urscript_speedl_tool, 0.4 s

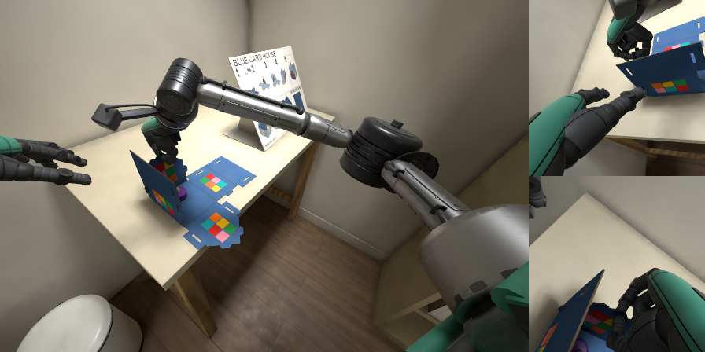R -207 296 360, -1 100 0, -76 -1 65, 0, tips 18 43 103, 19 57 105, 6 45 63, -10 43 56, -22 42 51. L -303 233 174, -1 100 1, -2 1 -100, 43, tips 76 -77 92, 26 -130 110, 5 -140 113, -16 -120 115, -38 -111 95. Base. Camera 1228, 6 66 75, 100 -8 0

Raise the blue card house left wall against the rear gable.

speedl(in_tool([0.000, 0.000, 0.000, 0.00, 0.00, 0.00]), a=5) # right
rq_move(255) # right
set_thumb([0.000, 0.000, 0.000]) # right
set_index([0.000, 0.000, 0.000]) # right
set_middle([0.000, 0.000, 0.000]) # right
set_ring([0.000, 0.000, 0.000]) # right
set_little([0.000, 0.000, 0.000]) # right
speedl(in_tool([0.000, 0.000, 0.000, 0.00, 0.00, 0.00]), a=5) # left
rq_move(0) # left
set_thumb([-0.125, 0.128, 0.027]) # left
set_index([-0.002, 0.032, 0.015]) # left
set_middle([0.003, 0.048, 0.013]) # left
set_ring([0.009, 0.082, -0.128]) # left
set_little([0.033, 0.115, -0.108]) # left
set_base([0.000, 0.000, 0.000])
